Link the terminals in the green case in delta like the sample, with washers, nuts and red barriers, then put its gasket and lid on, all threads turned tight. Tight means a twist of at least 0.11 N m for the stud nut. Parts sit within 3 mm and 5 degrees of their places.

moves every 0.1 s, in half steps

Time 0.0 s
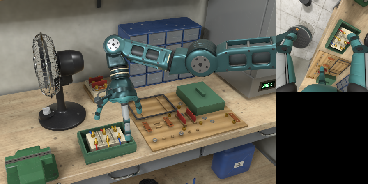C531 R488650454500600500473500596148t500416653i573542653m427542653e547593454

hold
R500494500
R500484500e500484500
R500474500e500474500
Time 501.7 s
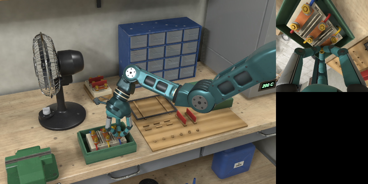C531 R484686483501600500586499551009t500487651i511506651m489506652e556631460

R500498498502614502500t500499500i501501500m499501500
R500498498502536502500t500498500i502501500m498501500
R500500498500444500500t500497500i502501500m498501500
R500502500500388498500t500497500i501501500m498501500
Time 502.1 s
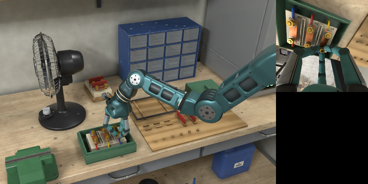C531 R484686482500600500597500526014t500484651i514508652m487507652e559635456

R497502504500376500500t500500501i501501501m502499500
R498500502500374500500t500502501i501501501m504497500
R500498500498380500500
R500496498498418500500t500504500m500500499
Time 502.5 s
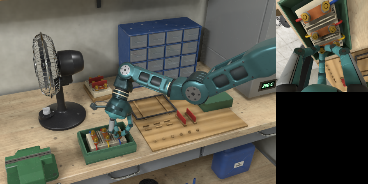C531 R484686482500600501543499590015t500485652i515509653m488507653e548622465

R500498500498470500500t500504500
R500500500500538500500t500504500
R500500502500592500500t500501499i497498498m505497498
R502500500500618500500t500505497i492495496m511494495
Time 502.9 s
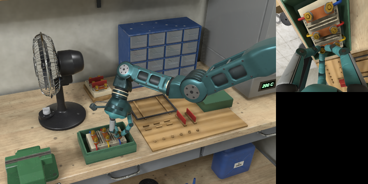C531 R484686482500600500556500583013t500487653i515509652m487508653e551625464

R502500500500624500500t500506497i491495496m511494495
R500500500502626500500t500503499i499499500m503499499
R500500500500616500500t500500501i503502501m497502500
R500500500500536500500t500499500i504502501m497502500
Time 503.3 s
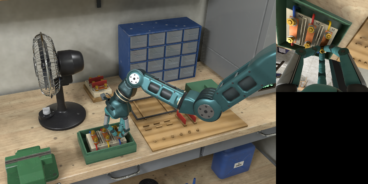C531 R484686482500600500599500512012t500486653i513508652m488507653e560635455

R500500500500444500500t500498500i504502501m497502500
R502502500500388500500t500498499i504502500m497502500
R500502502500376500500t500503500i498499500m502499500
R498500502498374500500t500505500i496498500m504498500
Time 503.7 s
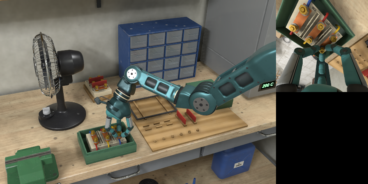C531 R484687482501600501576499564019t500484653i517510652m485509652e555630461

R498498500498380500500t500501500
R500498498498420502500t500499499i496498500m501500500
R502498498498470502500i496497500
R502500500500536500500i496497500
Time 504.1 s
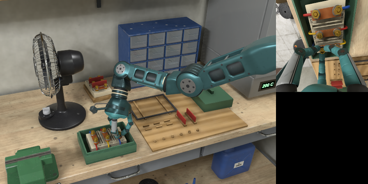C531 R484686482500600500529500596014t500485653i513507653m486508653e546618467

R502500502500590498500t500504499i496498498m505497498
R502500498500620498500t500510496i490494493m513493493
R502500498500626500500t500510495i489494493m513492493
R500500498502626500500t500503498i496498498m504498498
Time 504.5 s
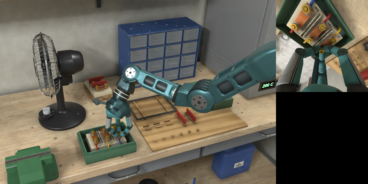C531 R484686483501600500585499552010t500487652i511506652m489507652e556631460

R500498498502616502500t500498500i501501501m498501501
R500498498502538502500t500497501i502501501m497502501
R500500498500446502500t500497500i502501500m496502500
R500500500500390500500t500497500i502501500m496502500
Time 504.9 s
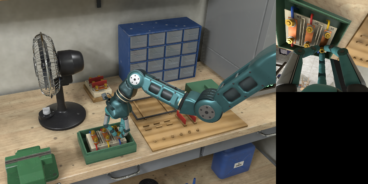C531 R484686482501600500596499526016t500483653i514508653m486508653e559634456

R498500502500376500500t500503500i498499499m503498500
R495500503500374500500t500505500i498499499
R498498502500380502500t500505500i498499499m505497499
R498496498498420502500t500500499
